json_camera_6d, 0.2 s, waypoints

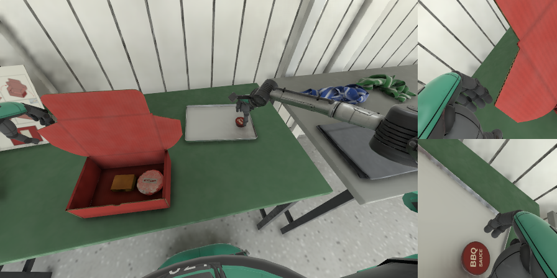R 151 -104 738, -2 64 77, -13 -76 64, 78, tips 15 0 124, 24 93 125, 6 93 125, -10 40 66, -21 39 59. L -496 -20 483, 4 51 86, -30 83 -48, 41, tips 15 -19 124, 21 -75 125, 4 -75 125, -13 -75 122, -27 -78 109. Base. Head -11 46. Camera 558, 2 -64 -77
{"right": {"position": [0.151, -0.104, 0.738], "rotation": [-0.991, 0.089, -0.101, -0.133, -0.760, 0.636], "gripper": 0.078, "thumb": [0.015, 0.000, 0.124], "index": [0.024, 0.093, 0.125], "middle": [0.006, 0.093, 0.125], "ring": [-0.010, 0.040, 0.066], "little": [-0.021, 0.039, 0.059]}, "left": {"position": [-0.496, -0.020, 0.483], "rotation": [0.953, 0.236, -0.189, -0.299, 0.826, -0.478], "gripper": 0.041, "thumb": [0.015, -0.019, 0.124], "index": [0.021, -0.075, 0.125], "middle": [0.004, -0.075, 0.125], "ring": [-0.013, -0.075, 0.122], "little": [-0.027, -0.078, 0.109]}, "base": [0.000, 0.000, 0.000], "head": [-0.199, 0.800]}

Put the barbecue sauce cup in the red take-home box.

{"right": {"position": [0.151, -0.087, 0.759], "rotation": [-0.991, 0.088, -0.100, -0.132, -0.763, 0.633], "gripper": 0.078, "thumb": [0.015, 0.001, 0.124], "index": [0.024, 0.094, 0.125], "middle": [0.006, 0.093, 0.125], "ring": [-0.010, 0.040, 0.065], "little": [-0.021, 0.039, 0.059]}, "left": {"position": [-0.497, -0.020, 0.483], "rotation": [0.953, 0.236, -0.189, -0.299, 0.826, -0.478], "gripper": 0.041, "thumb": [0.015, -0.019, 0.124], "index": [0.021, -0.075, 0.125], "middle": [0.004, -0.075, 0.125], "ring": [-0.013, -0.075, 0.122], "little": [-0.027, -0.078, 0.109]}, "base": [0.000, 0.000, 0.000], "head": [-0.199, 0.800]}
